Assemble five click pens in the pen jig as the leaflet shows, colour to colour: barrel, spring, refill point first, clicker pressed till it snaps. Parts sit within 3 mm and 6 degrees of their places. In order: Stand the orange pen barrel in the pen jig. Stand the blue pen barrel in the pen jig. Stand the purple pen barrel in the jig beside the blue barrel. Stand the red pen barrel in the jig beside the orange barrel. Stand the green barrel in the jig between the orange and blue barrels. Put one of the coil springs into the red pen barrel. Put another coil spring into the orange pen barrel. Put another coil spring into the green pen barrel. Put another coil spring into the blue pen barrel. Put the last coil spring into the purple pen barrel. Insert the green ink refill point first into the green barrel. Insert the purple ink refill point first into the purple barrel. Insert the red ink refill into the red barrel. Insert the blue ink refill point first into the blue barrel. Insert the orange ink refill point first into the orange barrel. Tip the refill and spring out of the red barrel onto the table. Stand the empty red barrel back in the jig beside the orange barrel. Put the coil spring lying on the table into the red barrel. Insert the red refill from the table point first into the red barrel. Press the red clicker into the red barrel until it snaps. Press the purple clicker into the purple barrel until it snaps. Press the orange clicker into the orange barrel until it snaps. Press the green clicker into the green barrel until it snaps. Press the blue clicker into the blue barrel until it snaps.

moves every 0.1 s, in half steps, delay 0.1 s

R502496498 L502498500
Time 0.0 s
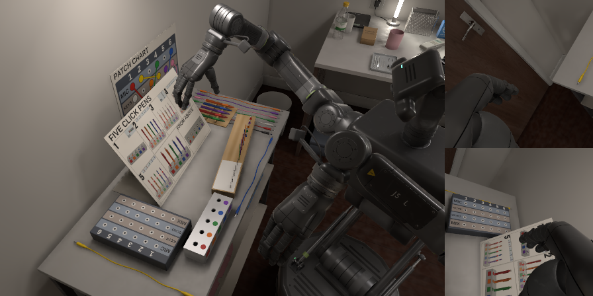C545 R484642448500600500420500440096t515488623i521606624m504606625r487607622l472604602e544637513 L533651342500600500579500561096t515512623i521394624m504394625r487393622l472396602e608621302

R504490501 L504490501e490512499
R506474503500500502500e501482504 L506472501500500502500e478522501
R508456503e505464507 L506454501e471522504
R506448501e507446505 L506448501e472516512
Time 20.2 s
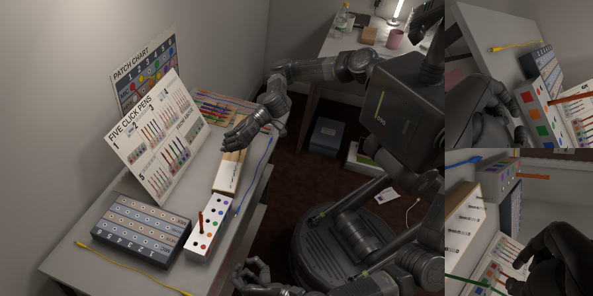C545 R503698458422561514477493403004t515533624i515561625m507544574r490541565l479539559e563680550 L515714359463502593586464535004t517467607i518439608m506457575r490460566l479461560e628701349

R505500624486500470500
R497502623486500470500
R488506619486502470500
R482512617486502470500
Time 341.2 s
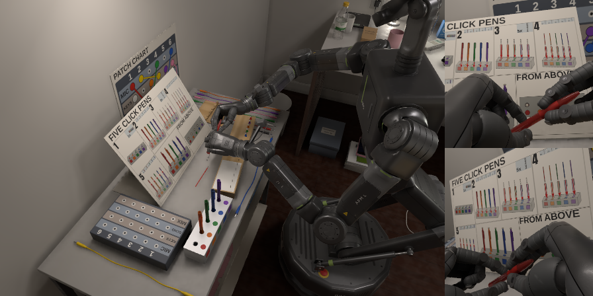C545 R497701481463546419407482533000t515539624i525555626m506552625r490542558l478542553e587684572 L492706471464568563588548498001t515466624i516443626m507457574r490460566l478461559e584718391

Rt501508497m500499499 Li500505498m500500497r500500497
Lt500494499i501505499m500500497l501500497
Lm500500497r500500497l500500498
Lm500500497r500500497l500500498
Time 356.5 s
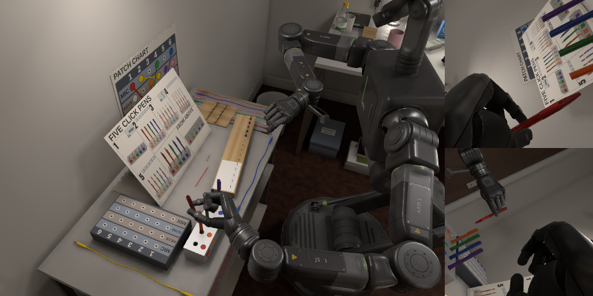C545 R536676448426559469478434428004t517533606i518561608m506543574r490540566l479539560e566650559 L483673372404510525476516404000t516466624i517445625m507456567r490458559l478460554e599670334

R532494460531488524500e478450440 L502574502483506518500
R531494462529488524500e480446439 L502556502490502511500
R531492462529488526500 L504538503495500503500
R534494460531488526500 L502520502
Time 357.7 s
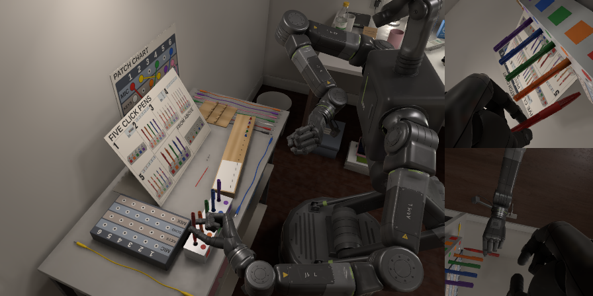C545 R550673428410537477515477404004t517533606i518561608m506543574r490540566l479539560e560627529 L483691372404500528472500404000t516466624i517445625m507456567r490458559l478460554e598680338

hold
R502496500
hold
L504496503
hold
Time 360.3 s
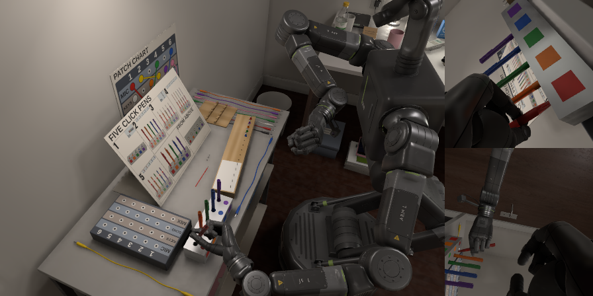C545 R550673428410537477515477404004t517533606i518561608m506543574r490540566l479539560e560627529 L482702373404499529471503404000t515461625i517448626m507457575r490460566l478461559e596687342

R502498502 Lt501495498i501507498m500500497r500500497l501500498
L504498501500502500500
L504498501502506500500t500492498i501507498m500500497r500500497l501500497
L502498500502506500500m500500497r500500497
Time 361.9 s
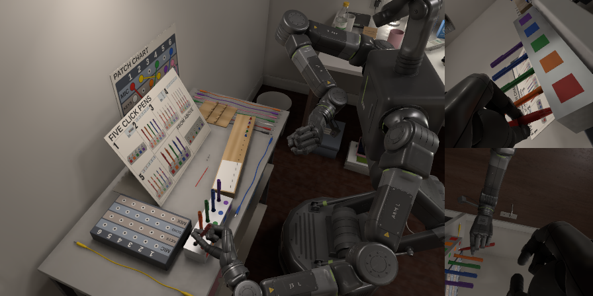C545 R550673428410537477515477404004t517533606i518561608m506543574r490540566l479539560e560627529 L483703373410499543457508410000t515460625i517449626m507456566r490459559l478460554e589687346

L502496502500506498500
L504498501500506500500
L504498501502506500500t502493498
L502498500502506498500
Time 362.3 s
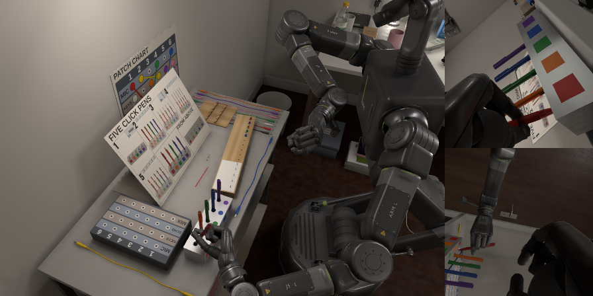C545 R550673428410537477515477404004t517533606i518561608m506543574r490540566l479539560e560627529 L483703374412499547453509412000t515460625i517449626m507456566r490459559l478460554e587687347

L502496502502508498500
L502496502500508498500
L504496503
L504496503498506498500
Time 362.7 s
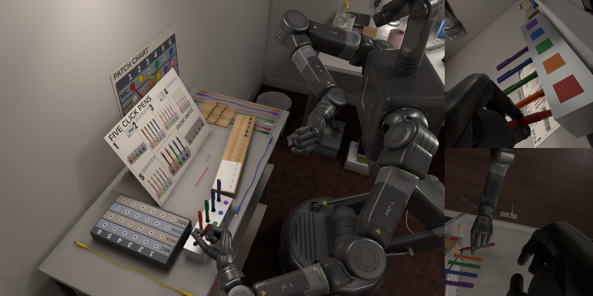C545 R550673428410537477515477404004t517533606i518561608m506543574r490540566l479539560e560627529 L484703374414500551450511414000t515460625i517449626m507456566r490459559l478460554e584687349

L506496501496506497500
L504496503496506497500
L504496503499504496500
L506496503499506496500
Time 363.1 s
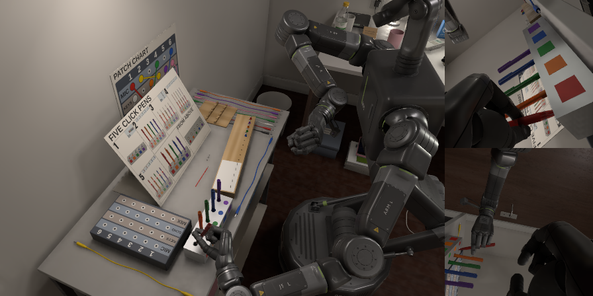C545 R550673428410537477515477404004t517533606i518561608m506543574r490540566l479539560e560627529 L484703374416502554446510416000t515460625i517449626m507456566r490459559l478460554e582686349

L506494503497506495500
L504496503496506497500
L504496501498506498500
L504496503499504496500
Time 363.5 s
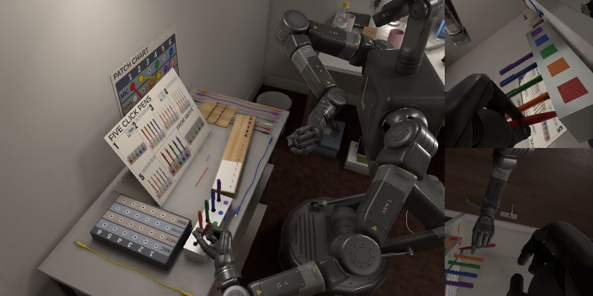C545 R550673428410537477515477404004t517533606i518561608m506543574r490540566l479539560e560627529 L484702374418505557444510418000t515460625i517449626m507456566r490459559l478460554e580684349

L506496503499504496500
hold
Lt502492497i501506498
hold
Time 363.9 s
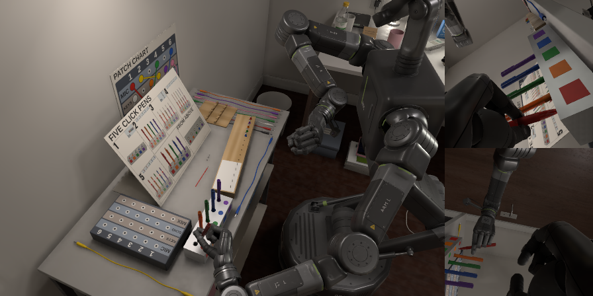C545 R550673428410537477515477404004t517533606i518561608m506543574r490540566l479539560e560627529 L485702374420507559442511420000t515460625i517449626m507456566r490459559l478460554e579684350

hold
hold
L502496502498500502500
L502496502498498502500t500494498i501507498
L504496503498498502500
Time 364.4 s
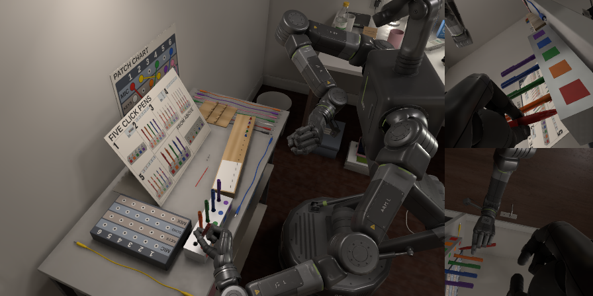C545 R550673428410537477515477404004t517533606i518561608m506543574r490540566l479539560e560627529 L485702374420507559442510420000t515460624i517449626m507456566r490459559l478460554e579683350

L504498503498498502500
L504496503498498502500t501492498
L504496503498498502500i501505499
L504498503
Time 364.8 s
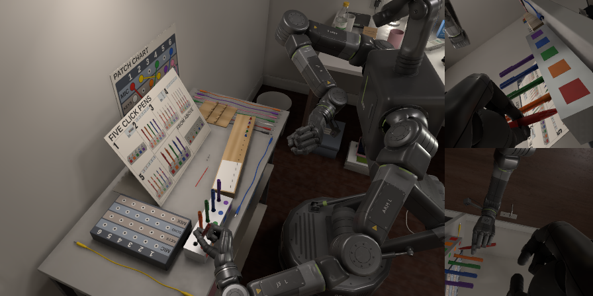C545 R550673428410537477515477404004t517533606i518561608m506543574r490540566l479539560e560627529 L485702374419507558442509419000t515461624i517450625m507456566r490459559l478460554e580684349

L504498503498498502500i501506498
hold
L504496503498498502500
L501496504498498502500
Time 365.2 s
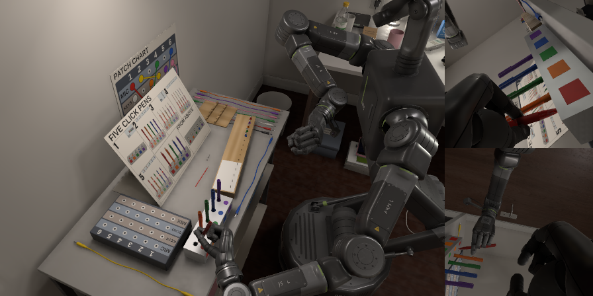C545 R550673428410537477515477404004t517533606i518561608m506543574r490540566l479539560e560627529 L485702374418507557443507418000t515460624i517449626m507456566r490459559l478460554e582684348

hold
L504498503498498502500
L504498503t502493498
L504496503498498502500
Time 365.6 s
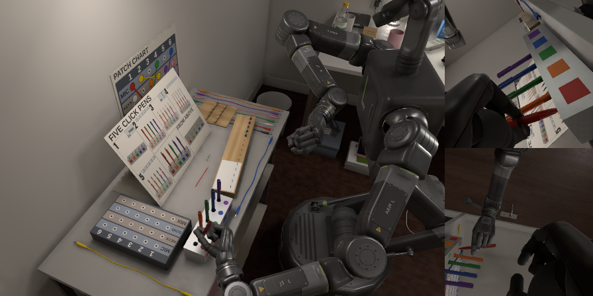C545 R550673428410537477515477404004t517533606i518561608m506543574r490540566l479539560e560627529 L485702375417507556444505417000t515460625i517449626m507456566r490459559l478460554e583684347

hold
L504498503496498501500
hold
hold
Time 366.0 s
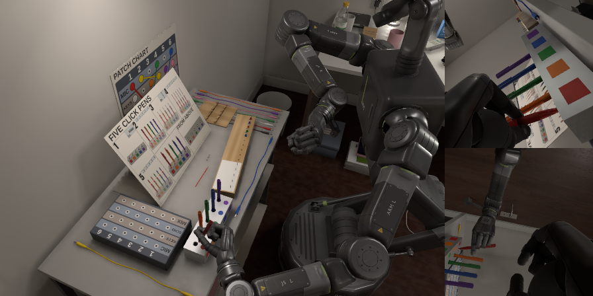C545 R550673428410537477515477404004t517533606i518561608m506543574r490540566l479539560e560627529 L485702375417507555445504416000t515460625i517449626m507456566r490459559l478460554e584684347

L502496502
hold
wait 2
L504498503t501496499i501503499
Lt500499500i500499500
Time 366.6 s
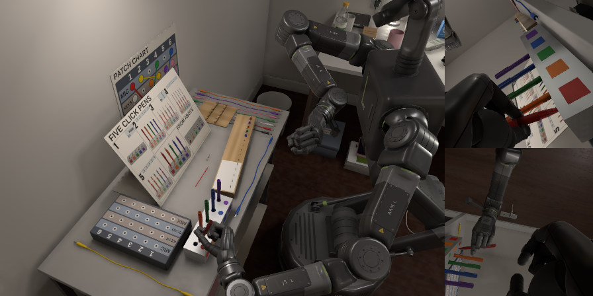C545 R550673428410537477515477404004t517533606i518561608m506543574r490540566l479539560e560627529 L485702375416508554446503416000t515460625i517449626m507456566r490459559l478460554e584684346

L504498503t500501500
L504496503t500502500i499499500
Lt500505500i499495500m500501503r500500502l500500502
Lt500508500i499491500m500501505r500500503l500501504
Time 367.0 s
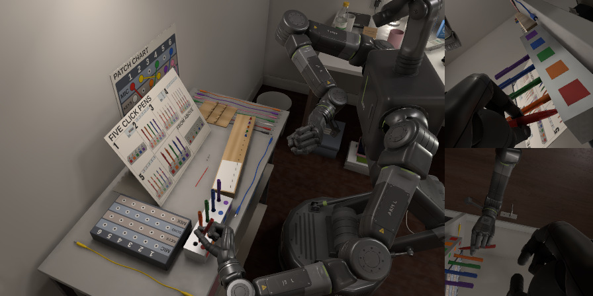C545 R550673428410537477515477404004t517533606i518561608m506543574r490540566l479539560e560627529 L486703375416508554446503416000t515461625i516447626m507456566r490459559l478460554e585684346

Lt500506500m500500505r500500503
Lm500501503r500500503l501501503
Lm499500502
Lm499500502r500500502
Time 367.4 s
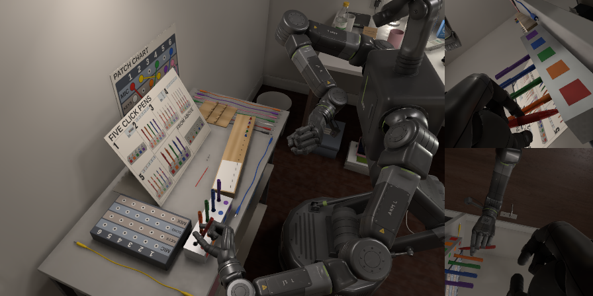C545 R550673428410537477515477404004t517533606i518561608m506543574r490540566l479539560e560627529 L486702375416508554446503416005t515468625i516439626m507456572r490459563l478461558e585684346

Ll500500501
Lm500500501r500501501
L504498503498502498500r500501501
L504498503499502494500
